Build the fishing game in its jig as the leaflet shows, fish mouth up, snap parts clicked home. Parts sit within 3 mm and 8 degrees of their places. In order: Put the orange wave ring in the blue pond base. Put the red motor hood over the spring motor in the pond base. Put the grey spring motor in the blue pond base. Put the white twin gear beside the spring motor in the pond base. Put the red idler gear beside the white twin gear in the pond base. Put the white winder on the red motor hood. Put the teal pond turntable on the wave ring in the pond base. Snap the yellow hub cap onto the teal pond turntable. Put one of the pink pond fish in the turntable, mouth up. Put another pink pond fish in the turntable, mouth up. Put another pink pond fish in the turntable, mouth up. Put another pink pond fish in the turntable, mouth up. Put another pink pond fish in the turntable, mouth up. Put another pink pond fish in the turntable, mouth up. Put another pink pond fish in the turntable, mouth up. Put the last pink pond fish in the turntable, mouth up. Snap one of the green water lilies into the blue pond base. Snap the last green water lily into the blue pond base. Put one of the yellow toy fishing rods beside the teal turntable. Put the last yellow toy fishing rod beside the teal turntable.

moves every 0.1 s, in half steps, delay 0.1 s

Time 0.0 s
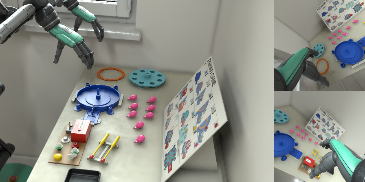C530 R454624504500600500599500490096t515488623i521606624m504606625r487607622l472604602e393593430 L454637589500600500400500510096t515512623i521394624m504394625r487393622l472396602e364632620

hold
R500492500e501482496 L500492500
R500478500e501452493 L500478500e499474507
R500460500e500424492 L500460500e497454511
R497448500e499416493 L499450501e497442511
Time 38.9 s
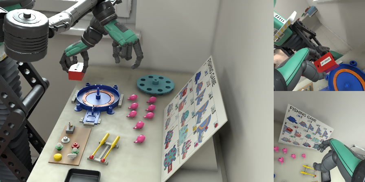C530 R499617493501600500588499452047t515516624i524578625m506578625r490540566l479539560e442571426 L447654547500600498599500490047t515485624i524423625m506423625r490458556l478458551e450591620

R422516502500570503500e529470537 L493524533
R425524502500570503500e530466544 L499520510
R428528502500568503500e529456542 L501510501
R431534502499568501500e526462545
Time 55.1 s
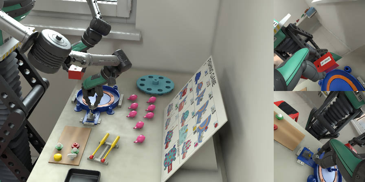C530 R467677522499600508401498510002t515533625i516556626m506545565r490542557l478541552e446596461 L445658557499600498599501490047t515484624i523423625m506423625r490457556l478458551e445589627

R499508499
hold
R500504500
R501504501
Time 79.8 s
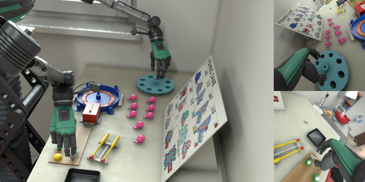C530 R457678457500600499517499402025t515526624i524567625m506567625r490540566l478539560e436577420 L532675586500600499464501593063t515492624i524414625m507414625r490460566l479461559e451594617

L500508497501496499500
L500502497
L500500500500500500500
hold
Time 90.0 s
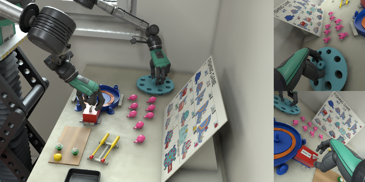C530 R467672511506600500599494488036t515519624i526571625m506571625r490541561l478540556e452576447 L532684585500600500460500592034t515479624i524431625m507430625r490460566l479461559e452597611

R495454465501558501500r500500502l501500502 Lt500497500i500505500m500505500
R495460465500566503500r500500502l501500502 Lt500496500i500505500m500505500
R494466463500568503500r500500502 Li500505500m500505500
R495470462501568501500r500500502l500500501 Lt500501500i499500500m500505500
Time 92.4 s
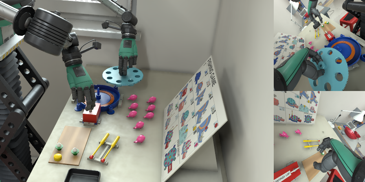C530 R465659495503600498549497413040t515519624i524574625m506574625r490540566l478539559e450575443 L491663563501600500508500600020t515474624i524438625m507440625r490458556l478458551e435586635

L392502441500536503500
L411510451499532501500e500506497
L442520468499524501500
L476524485500514500500
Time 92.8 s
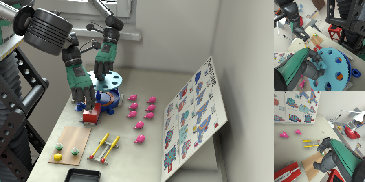C530 R465659495503600498549497413040t515519624i524574625m506574625r490540566l478539559e450575443 L471664552500600499532501595020t515474624i524437625m507440625r490458556l478458551e433587636

L494520494500506500500
L500510500
hold
hold
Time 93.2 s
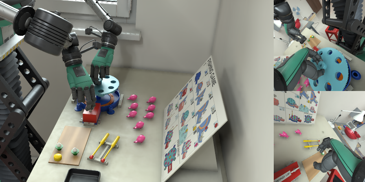C530 R465659495503600498549497413040t515519624i524574625m506574625r490540566l478539559e450575443 L469668551500600499536501593020t516474624i524437625m507440625r490458556l478458551e434589635

hold
L501512496500496503500
L503524494500494506500
L503526494t503482495i498513496r500499500
L501520499500498500500
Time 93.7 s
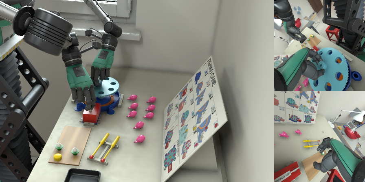C530 R465659495503600498549497413040t515519624i524574625m506574625r490540566l478539559e450575443 L469670551498600499534501594020t516474624i524437625m507440625r490458556l478458551e434591634

L500512500
L500508500
hold
L499502499
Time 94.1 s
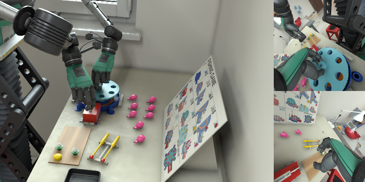C530 R465659495503600498549497413040t515519624i524574625m506574625r490540566l478539559e450575443 L470673550498600499533502594020t516474624i525437626m507441625r490457556l478458551e434592633

L501500499
hold
L501500501
L500500503
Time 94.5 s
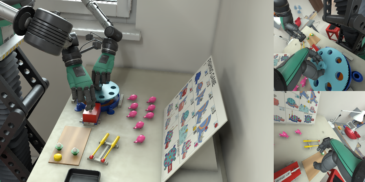C530 R465659495503600498549497413040t515519624i524574625m506574625r490540566l478539559e450575443 L470674550498600499533501594020t516474624i525437626m507441625r490457556l478458551e434592632

L499500504
L497498503
L497498500i497513495m499506498
L497500497
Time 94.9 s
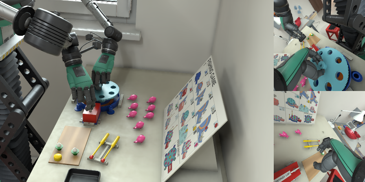C530 R465659495503600498549497413040t515519624i524574625m506574625r490540566l478539559e450575443 L470674551498600499533502594020t516474624i525437626m507441625r490457556l478458551e434592633

L500504497
L501508499
hold
hold
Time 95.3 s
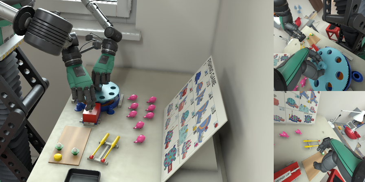C530 R465659495503600498549497413040t515519624i524574625m506574625r490540566l478539559e450575443 L470675550498600499533501594020t516474624i524437625m506441625r490457556l478458551e434593632

hold
L500510500
L500520500
L500520500
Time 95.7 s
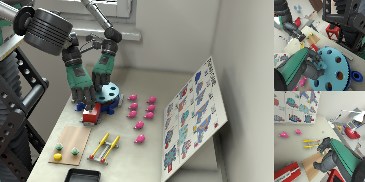C530 R465659495503600498549497413040t515519624i524574625m506574625r490540566l478539559e450575443 L470676550498600499533501594020t516474624i524437625m506441625r490457556l478458551e434593632

L500514500
L500510500
L500508500
hold
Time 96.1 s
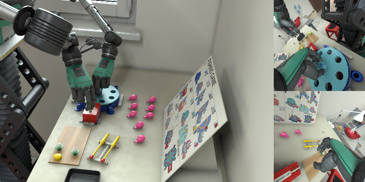C530 R465659495503600498549497413040t515519624i524574625m506574625r490540566l478539559e450575443 L470680550498600499533502594020t516474624i524437625m506441625r490457556l478458551e434595631

L500504500
hold
hold
L500502500500504500500t501480495i498514496
L500500500500506500500
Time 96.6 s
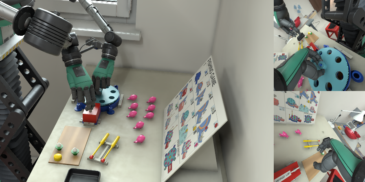C530 R465659495503600498549497413040t515519624i524574625m506574625r490540566l478539559e450575443 L470680550498600499533502594020t516474624i524437625m506441625r490457556l478458551e434595631

hold
L500502500500502500500
hold
hold
Ri500502501m500499500
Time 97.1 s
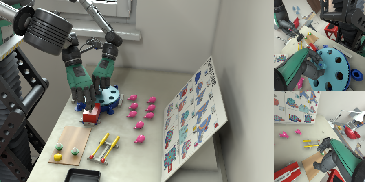C530 R465659495503600498549497413040t515519624i524574625m506574625r490540566l478539559e450575443 L470680550498600499536502593020t516474624i524437626m506441625r490457556l478458551e435595630

Rt500493502i499509502m499491497
Rt500482502i496520501m498478480
Rt500474499i494525498m499472461
Rt500477497i494520496m501481457
Ri495511497
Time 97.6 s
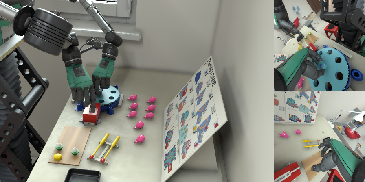C530 R465659495503600498549497413056t515502626i520595627m505550603r490540566l478539559e450575443 L470680550498600499536502593020t516474624i524437626m506441625r490457556l478458551e435595630

hold
Rm500500497
hold
R497498494500502500500t500505502i500495502 Lt500490498i498507498m500502499
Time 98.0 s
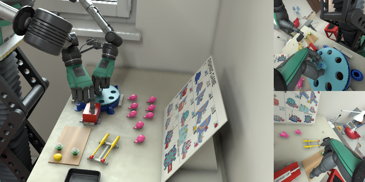C530 R465659495503600498549497413072t515488623i515606624m506543575r490540566l478539559e450575443 L470680550498600499536502593020t516474624i524437626m506441625r490457556l478458551e435595630

R493492485500504500500t500511502i500489502 L500504500t500501500i500501500m500501500
R484498465501514501500t500512501i500489501 Li500499500m500499500
R471514441501534501500t500511500i500488500 L500500500t500501500i500498500m500498500
R460532424501552501500i500489500 Lt500501500i500498500m500497500
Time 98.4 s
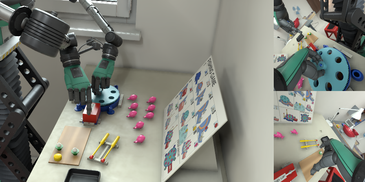C530 R463659490502600499543498410055t515498625i515594626m506544575r490540566l478539559e449575440 L470680550498600499536502593023t516476624i524436626m506440625r490457556l478458551e435595630

R454542416501562501500i500488500 L500496500t500502500i500497500m500497500
R454550413501566501500t500503498i500490500 L503488500t500507499i500491499m500488500r500502503l501502502
R455554414501566501500t500508500i500496500 L510476499t500506500m500488500r500503504l501503503
R460556418501564501500t500511500i500497500 L531460497500492506500t500503500r500502507l500502505
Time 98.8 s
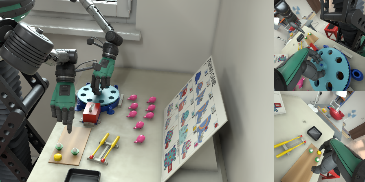C530 R454668472501600499499499400041t515506624i515580626m506544575r490540566l478539559e441581428 L470678550498600499536502593035t516481624i524429625m506432625r490458558l479460552e435595630

R464556428501560501500t500504500i500494499m500500499 L565444494502478516500t500499500i500498500
R473548445500548503500t500499500i500498500 L598436492503464525500r500500504
R484536465500532503500t500503500 L617436489503452531500l501500502e553496457
R493522485500516500500t500507500i500495500r500500499 L626444489503448534500r500500502e562494446
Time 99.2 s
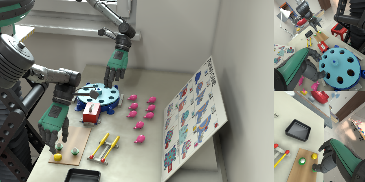C530 R447679459500600500461500408033t515511625i515577625m506543574r490540566l478539559e431585420 L485667549485599499518504598040t516481624i524426625m506426625r490460564l478461557e440594628

R499510496501506499500t500501500i500501500r500501500 L622454491502452533500r500500502l501500502
R499504499500502500500t500501500r500501500 L598470492503462525500
Rr500500501 L564488495502474516500l500500502
L533500498501486507500l500500501
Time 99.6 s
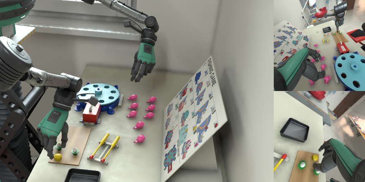C530 R446682457500600500456500410030t515515625i515577625m506543574r490541566l478539559e430586419 L507659547465594493486502599040t516481624i524426625m506426625r490460566l479461559e452593615

L513504501501492501500
L503504500501496501500
hold
hold
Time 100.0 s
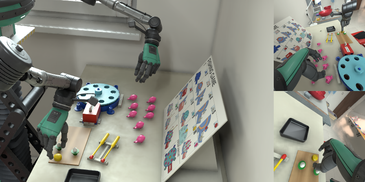C530 R446681457500600500456500410030t515516625i515578625m506543574r490540566l478539559e430586419 L509659547463593492480501598040t516481624i524426625m506426625r490460566l479461560e454593612

hold
R500500500 Lt499501501i499498501
Lt499507502i498491502m500509496
Lt499518501i495480501m499522480
Lt500526499i494474498m500528461
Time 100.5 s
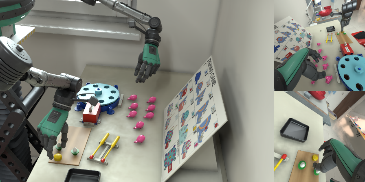C530 R446682457500600500457500410030t515516625i515578625m506543574r490540566l478539559e430586419 L509660547463593492480501598045t515486626i522419627m506432622r490460566l479461560e454593612

Lt501523497i494479496m501519457
Lm501506474
L500498500m500501490
Lm500500497
